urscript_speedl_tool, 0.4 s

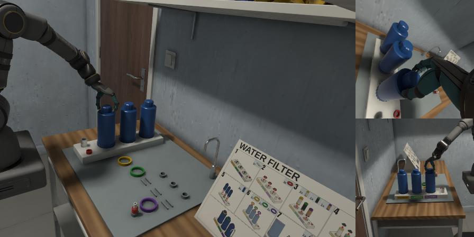R -254 390 945, 0 100 -1, 100 0 -8, 53, tips 13 7 105, 20 72 105, 5 72 106. Base. Camera 608, 5 39 92, 99 -12 0

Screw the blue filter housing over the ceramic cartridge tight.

speedl(in_tool([-0.002, -0.004, 0.001, 0.00, -0.01, -1.39]), a=5)
rq_move(89)
set_thumb([0.000, 0.000, 0.000])
set_index([0.000, 0.000, 0.000])
set_middle([0.000, 0.000, 0.000])
set_base([0.000, 0.000, 0.000])
